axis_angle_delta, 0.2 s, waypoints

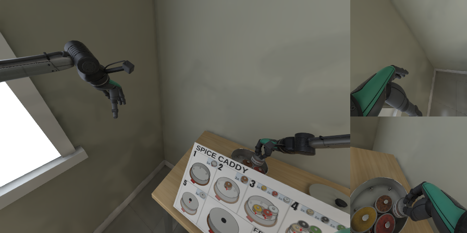R 437 -512 972, 3 -1 -100, 99 -15 3, 5, tips 15 36 125, 24 55 125, 6 57 126, -10 41 60, -21 40 54. L 554 150 1237, 0 0 -100, -100 0 0, 96, tips 15 12 123, 21 -106 124, 4 -106 125, -13 -107 122, -28 -104 102. Base. Camera 98 -13 1461, 84 -13 -53, -15 -99 0

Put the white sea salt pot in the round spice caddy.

right position: -0.2 0.0 -2.8; rotation: 0.48 -0.88 0.00 1.2; gripper: 0.0; thumb: 0.0 0.5 -0.1; index: 0.0 -0.1 0.0; middle: 0.0 -0.3 -0.1; ring: 0.0 0.0 0.0; little: 0.0 0.0 0.0
base: 0.0 0.0 0.1
